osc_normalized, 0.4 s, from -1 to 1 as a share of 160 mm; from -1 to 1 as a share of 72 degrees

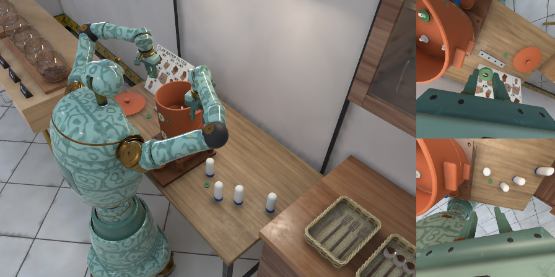R 402 -197 420, -11 -5 -99, 44 -90 -1, 39. L 434 203 424, 11 2 -99, -21 98 0, 30. Base. Camera -255 -1067 1429, 44 54 -72, 77 -64 -1

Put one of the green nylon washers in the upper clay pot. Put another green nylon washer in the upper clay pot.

[-0.004, -0.225, -0.598, 0.002, -0.003, -0.047, 0.29, 0.201, -0.612, 0.162, 0.006, -0.003, 0.165, 0.56, 0.000, 0.000, 0.000]
